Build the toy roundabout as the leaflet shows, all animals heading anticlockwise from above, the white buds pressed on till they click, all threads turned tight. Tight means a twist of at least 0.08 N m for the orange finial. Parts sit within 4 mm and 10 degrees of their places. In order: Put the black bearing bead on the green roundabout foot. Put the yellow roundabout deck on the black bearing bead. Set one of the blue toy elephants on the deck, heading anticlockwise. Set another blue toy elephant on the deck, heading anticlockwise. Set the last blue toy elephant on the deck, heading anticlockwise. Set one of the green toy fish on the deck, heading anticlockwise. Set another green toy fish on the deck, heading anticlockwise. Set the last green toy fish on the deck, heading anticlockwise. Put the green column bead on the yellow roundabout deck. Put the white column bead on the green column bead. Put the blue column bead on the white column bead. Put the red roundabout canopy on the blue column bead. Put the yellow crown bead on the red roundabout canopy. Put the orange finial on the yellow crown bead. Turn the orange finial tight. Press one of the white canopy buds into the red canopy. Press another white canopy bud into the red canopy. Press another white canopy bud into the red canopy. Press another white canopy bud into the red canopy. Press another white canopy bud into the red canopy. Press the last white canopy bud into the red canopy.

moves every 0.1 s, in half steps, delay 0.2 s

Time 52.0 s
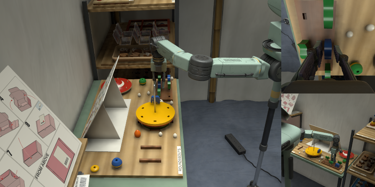C532 R516712618500600500400500506030e556648537

hold
hold
hold
R500492500
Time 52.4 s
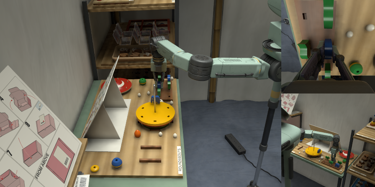C532 R516712618500600500400500506015e556648537

R500476500
R501458498500502500500
R501444494
R503434477501506498500
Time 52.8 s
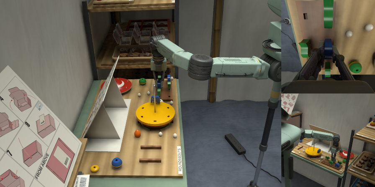C532 R516710618500600500400499506015e557647537

R504424453501514498500
R505434428498520499500
R507456410498522499500
R508476399500520500500
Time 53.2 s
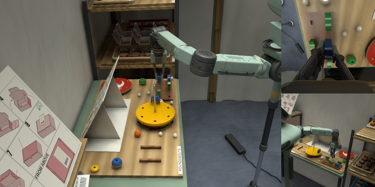C532 R516696613500600501401500512015e559640533

R509488393500516500500
R510494395498514499500
R509498397499514497500
R507502396499516497500
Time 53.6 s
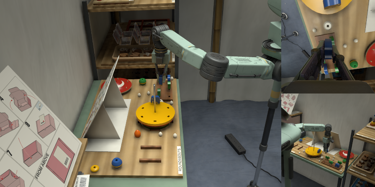C532 R518689592499600501404499526015e567638515

R508502394498516499500
R510504395498516499500
R509506397500516500500
R506516403500516500500
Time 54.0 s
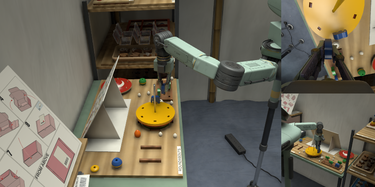C532 R520689568500600500407500538015e578639499

R506526411498516499500
R505532431498516499500
R503534459500514500500
R500526482500508500500
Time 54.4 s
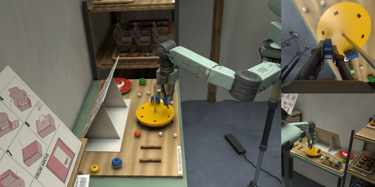C532 R522692547500600501413500549015e590643488

R500512496
hold
hold
R500510500499500502500
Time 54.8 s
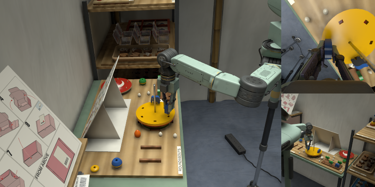C532 R523698541500600501416500555015e593647485

R500518500500500504500
R500518500
R500516500
R500516500
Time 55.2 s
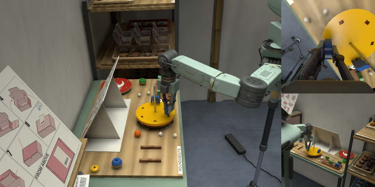C532 R523700541499600500416499555015e593648484

R500514500
R500510500
R500506500
hold
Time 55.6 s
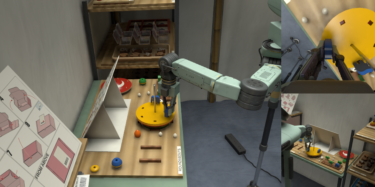C532 R523703541498600500416498555015e594650484

hold
hold
hold
R500502500500500500514
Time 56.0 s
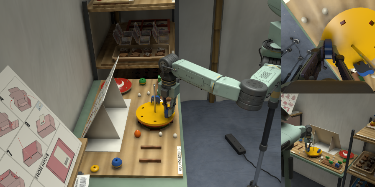C532 R523704541498600500416498555015e594650484

hold
hold
hold
R500496500
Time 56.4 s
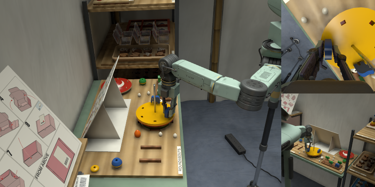C532 R523704541498600500416498555027e594650483

R500478500
R501460503
R503450521500496500500
R504450545500492500500
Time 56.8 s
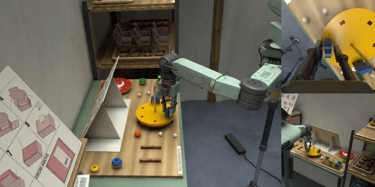C532 R523701541498600501416498555030e594649484

R508462573500488500500
R508474596501486498500
R510480606501484498500
R509482607500484500500
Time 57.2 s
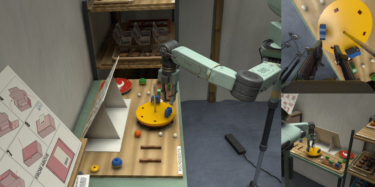C532 R524692553498600500413498549030e589643488

R510486606500484500500
R511492608501484498500
R510500606501484498500
R511506608500484500500
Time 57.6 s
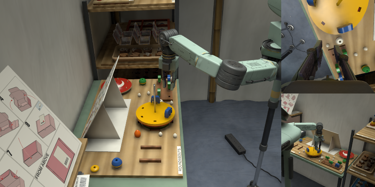C532 R526688577499600500407499538030e578638500

R510514606500484500500
R510520606502484501500
R511528604502484501500
R511532604500484500500
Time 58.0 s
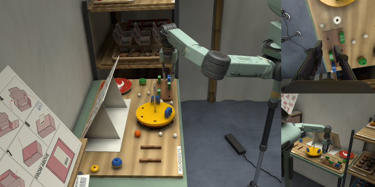C532 R528690600500600499403500526030e567635517

R509536603500484500500
R509536598502486501500
R507530584502488501500
R507522566502490501500
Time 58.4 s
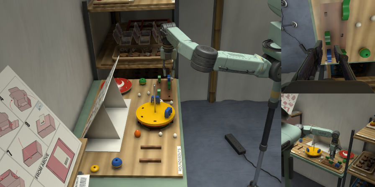C532 R530697623500600499401500514030e559637535

R504514542502492501500
R502508523
R500504509
R499500502500500500500
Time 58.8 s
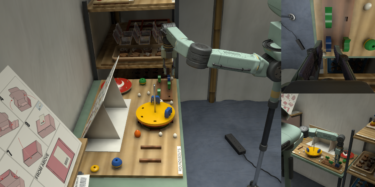C532 R531702636500600499400500507030e556639549

R500500500
hold
R500502500
R498514499
R498528499503500499500
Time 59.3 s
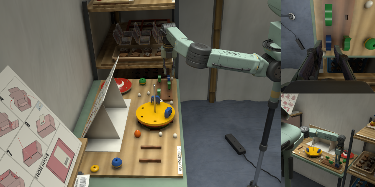C532 R531702636500600499400500507030e556640550

R500536500
R500534500
R500530500
R500524500
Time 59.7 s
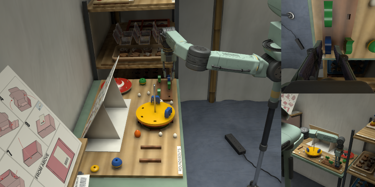C532 R531708636500600500400500507030e555642549

R501514498
hold
R500500500
hold
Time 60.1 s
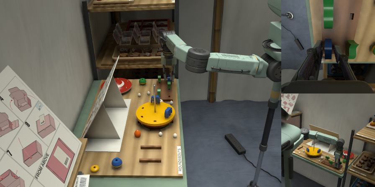C532 R531712636500600500400500507030e555645549

R500500500500500500478
R500500500
hold
hold
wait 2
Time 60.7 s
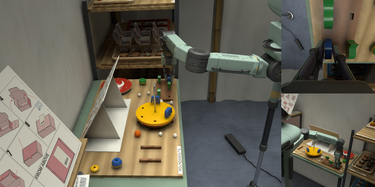C532 R531712636500600501400500507018e555645549

R500498500
R500484500
R500466500
R499444497500492500500
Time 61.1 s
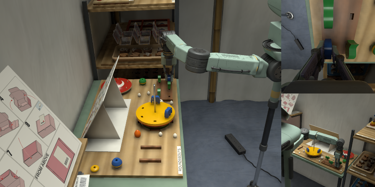C532 R531712636500600501400500507015e555645549

R497426492500480500500
R491410482498458499500
R488398474498438499500
R487392469500426500500
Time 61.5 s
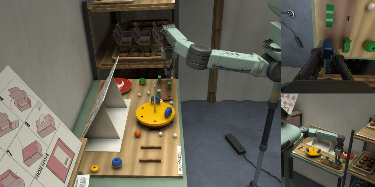C532 R530701635500600501400500500015e556639548

R484396465500424500500
R479408453498420499500e515472479
R474418440500416500500e513482469
R465438422500414500500
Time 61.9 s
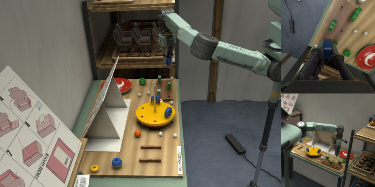C532 R527678629500600501414500450015e561626545

R462456411498416499500
R458474401499418497500e514502445
R456492400500424500500e511514443
R452500395500424500500
